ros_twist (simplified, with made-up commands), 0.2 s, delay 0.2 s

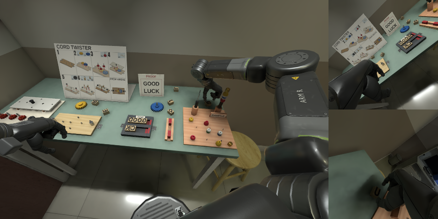R 493 -472 50, -12 2 -99, -15 -99 0, 24, tips 15 20 124, 15 74 125, 7 44 74, -10 40 66, -22 39 59. L 397 240 144, 0 0 -100, -88 48 0, 24, tips 16 -20 124, 15 -73 125, 6 -43 74, -10 -40 66, -21 -39 59. Base. Head -20 45. Camera 83 -28 526, 64 -24 -73, -35 -94 1

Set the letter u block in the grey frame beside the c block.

right_twist: {linear: {x: 0.004, y: -0.001, z: -0.037}, angular: {x: -0.02, y: -0.03, z: 0.04}}
right_gripper: {position: 0.028}
right_thumb: {thumb_x: 0.000, thumb_y: 0.000, thumb_z: 0.000}
right_index: {index_x: 0.000, index_y: 0.000, index_z: 0.000}
right_middle: {middle_x: 0.000, middle_y: 0.000, middle_z: 0.000}
right_ring: {ring_x: 0.000, ring_y: 0.000, ring_z: 0.000}
right_little: {little_x: 0.000, little_y: 0.000, little_z: 0.000}
left_twist: {linear: {x: 0.000, y: 0.000, z: 0.000}, angular: {x: 0.00, y: 0.00, z: 0.00}}
left_gripper: {position: 0.024}
left_thumb: {thumb_x: 0.000, thumb_y: 0.000, thumb_z: 0.000}
left_index: {index_x: 0.000, index_y: 0.000, index_z: 0.000}
left_middle: {middle_x: 0.000, middle_y: 0.000, middle_z: 0.000}
left_ring: {ring_x: 0.000, ring_y: 0.000, ring_z: 0.000}
left_little: {little_x: 0.000, little_y: 0.000, little_z: 0.000}
cmd_vel: {linear: {x: 0.000, y: 0.000}, angular: {z: 0.00}}
head: {pan: 0.00, tilt: 0.00}
